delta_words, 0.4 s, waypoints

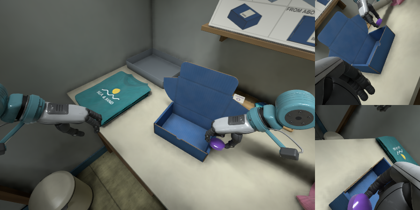R 201 416 215, 1 100 -2, -92 1 38, 28, tips 15 16 124, 15 74 125, 6 45 62. L -214 359 224, 6 99 13, -93 10 -36, 27, tips 15 -26 124, 21 -68 126, 4 -68 125. Base. Head 0 47. Camera 1327, 0 73 68, 100 0 0

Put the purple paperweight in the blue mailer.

R left 84 up 11 away 57 tipaway 6 cw 7 tipright 3 close 16t501518497i502483496m500500500 L right 0 tipaway 0 open 1t500501500i500500500m500500500 B500500500
